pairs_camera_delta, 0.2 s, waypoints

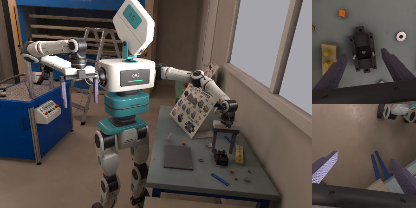R -349 -6 1017, -6 94 33, 82 -15 56, 128. L 358 253 1189, -5 94 33, -100 -8 6, 84. Base. Camera 678, 6 -94 -33

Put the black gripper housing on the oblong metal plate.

L: position x=-1 y=+24 z=+8 rotation rx=-0.1 ry=+0.1 rz=+0.0 | base forward=+0 left=+0 turn_left=+0.0
